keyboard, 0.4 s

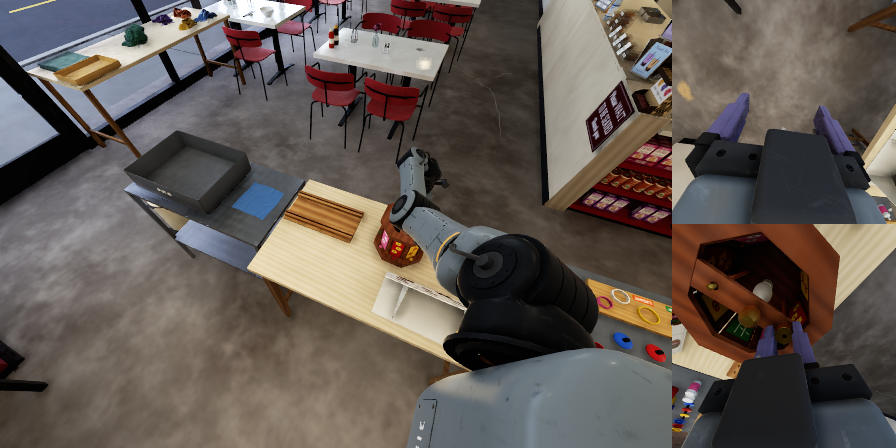R 317 808 642, 0 100 0, -35 0 94, 25. L -176 731 -178, -17 98 7, 41 0 91, 94. Base. Head -66 55. Camera 1021, 0 82 58, 100 0 0

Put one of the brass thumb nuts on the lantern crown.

R> a1 q6 z15
